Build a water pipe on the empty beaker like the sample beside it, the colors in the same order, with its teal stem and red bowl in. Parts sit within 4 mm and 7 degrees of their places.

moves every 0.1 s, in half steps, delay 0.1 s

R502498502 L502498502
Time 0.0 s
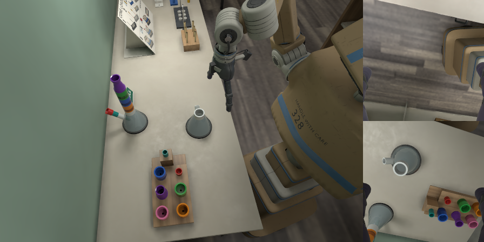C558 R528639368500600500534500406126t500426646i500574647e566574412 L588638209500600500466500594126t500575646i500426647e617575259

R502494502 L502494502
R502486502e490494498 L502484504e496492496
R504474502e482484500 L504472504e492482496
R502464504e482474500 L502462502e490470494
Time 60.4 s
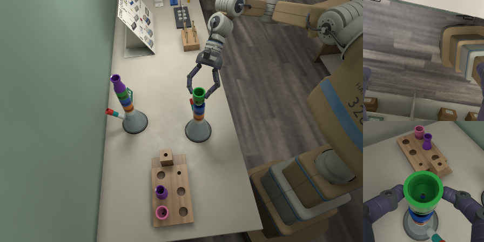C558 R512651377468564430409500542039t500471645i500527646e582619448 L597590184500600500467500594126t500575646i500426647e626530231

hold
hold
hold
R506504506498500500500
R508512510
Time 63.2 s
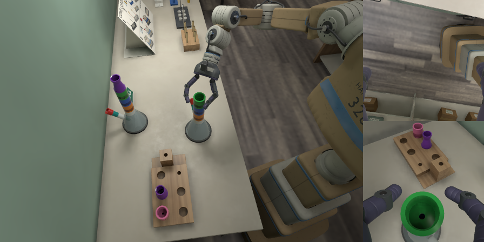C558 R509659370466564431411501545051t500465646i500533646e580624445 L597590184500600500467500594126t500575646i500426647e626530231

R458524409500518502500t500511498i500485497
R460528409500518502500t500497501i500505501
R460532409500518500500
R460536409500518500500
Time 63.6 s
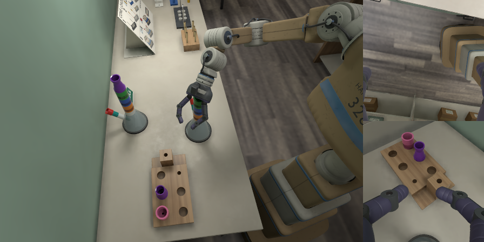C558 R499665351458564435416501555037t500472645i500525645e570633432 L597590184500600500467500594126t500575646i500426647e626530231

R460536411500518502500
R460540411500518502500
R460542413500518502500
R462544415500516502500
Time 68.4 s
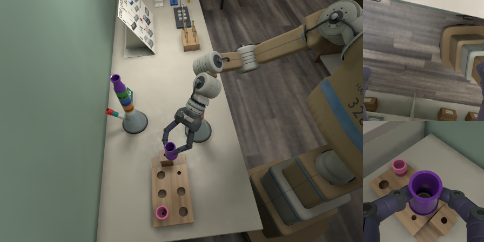C558 R488661330450563440423500564021t500482645i500520646e558641406 L597590183500600500466500594126t500575646i500426647e626530231

R543438581500486498500e504438594
R542440585500486498500e514422608
R546444585500484498500e526422602
R546446585500484498500e538432589
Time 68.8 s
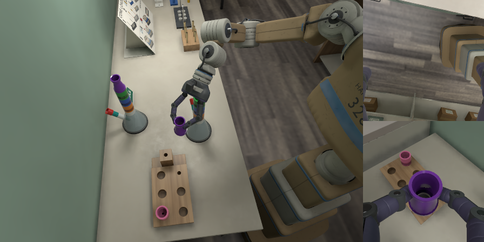C558 R497649347456563436417499556021t500482645i500520646e559629425 L597590184500600500467500594126t500575646i500426647e626530231

R546450587498484498500
R546454587498486498500
R546458589500486500500
R543470579500486500500e553466543
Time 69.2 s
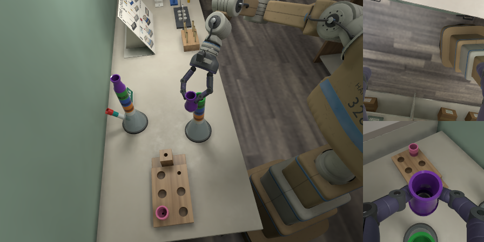C558 R507639366463563432412500548021t500482645i500520646e570615443 L597590184500600500467500594126t500575646i500426647e626530230

R535488559e538498521
R521498536e524506510
R512498516
hold
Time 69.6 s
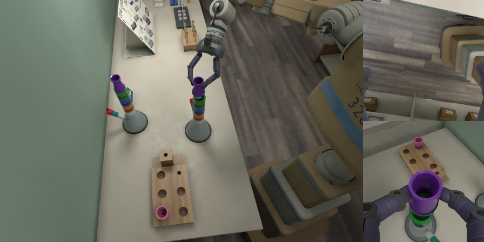C558 R512638377467563430410500543021t500482645i500520646e579613449 L597590184500600500467500594126t500575646i500426647e626530230

hold
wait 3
R504496498
hold
R504496498
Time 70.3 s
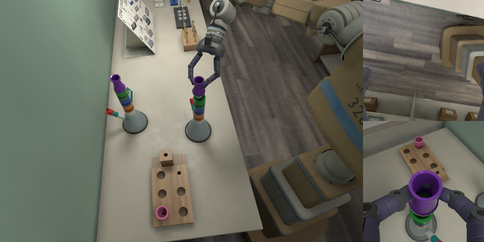C558 R513638377467563430410500543021t500482645i500520646e580613449 L597590184500600500467500594126t500575646i500426647e626530230

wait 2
R508506504502498502500
R512516506502498504500e512514500
R510522506e516512502
R506522502e514504504
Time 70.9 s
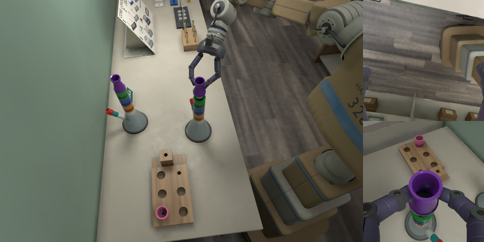C558 R513639377467563430409499542021t500482645i500520646e581614449 L597590184500600500467500594126t500575646i500426647e626530230

R504522500t500517493i500472487
R504520500
R502516500
R502512498
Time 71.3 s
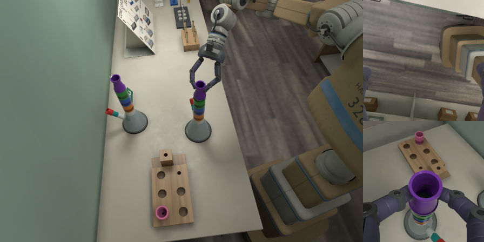C558 R514645378466563430409499542021t500482645i500520646e583616450 L597590184500600500467500594126t500575646i500426647e626530230

R504506498
hold
hold
hold
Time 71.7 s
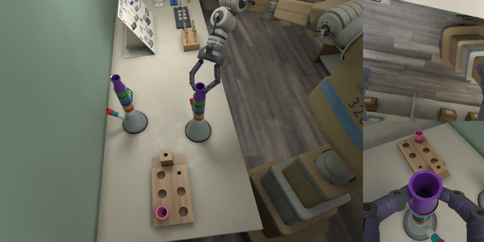C558 R514647378466563430409498542021t500482645i500520646e584617449 L597590184500600500467500594126t500575646i500426647e626530230

Rt500509497i500485495
R504500500t500501500i500499500
Rt500498500i500502500
Rt500496500i500504500
Rt500489500i500509500
Rt500487500i500510500
Rt500492500i500506500
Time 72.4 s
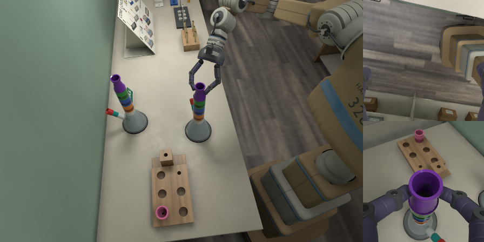C558 R514647378466563430409499542031t500477646i500525646e584617449 L597590184500600500467500594126t500575646i500426647e626530230

hold
R508498508t500490500i500510500
R516500524t500483500i500517500
R523504542e534504511
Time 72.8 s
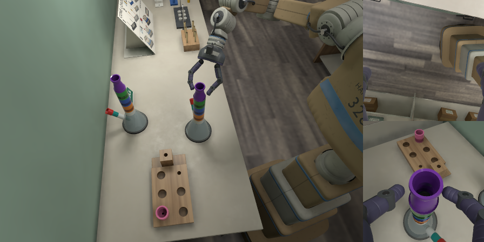C558 R514647378466563430409499542049t500467646i500532646e584618449 L597590184500600500467500594126t500575646i500426647e626530230

R533512559t500491500e550500515
R537520567e556494517
R537524567e554492515
R531524561e548488513
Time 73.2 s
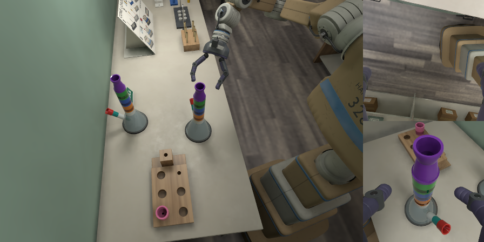C558 R520650390466563430409498542079t500452646i500547646e594619452 L597590184500600500467500594126t500575646i500426647e626530230

R523516544e532484511
R516508524e518486506
R508502510e508494502
Re500494502
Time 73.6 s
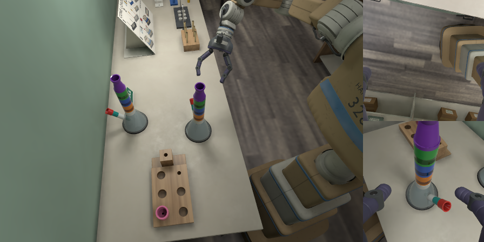C558 R525654400466563430409499542079t500452646i500547646e602617454 L597590184500600500467500594126t500575646i500426647e626530230

R502496498
hold
hold
hold
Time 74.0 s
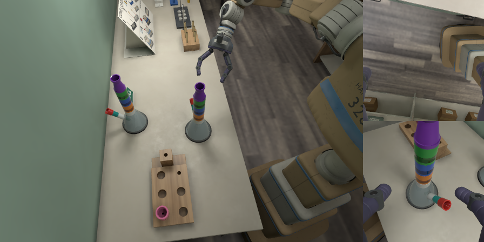C558 R525654400466563430409499542079t500452646i500547646e602616454 L597590184500600500467500594126t500575646i500426647e626530230

hold
hold
hold
hold
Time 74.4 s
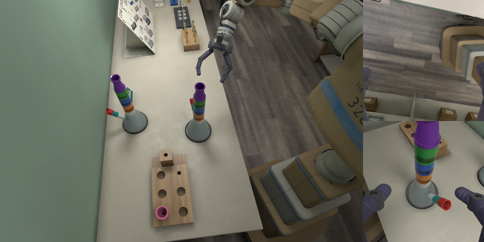C558 R525654400466563430409499542079t500452646i500547646e602616454 L597590184500600500467500594126t500575646i500426647e626530230

hold
hold
hold
hold
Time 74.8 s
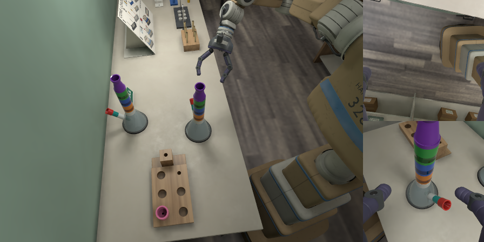C558 R525654400466563430409499542079t500452646i500547646e602616454 L597590184500600500467500594126t500575646i500426647e626530230

done
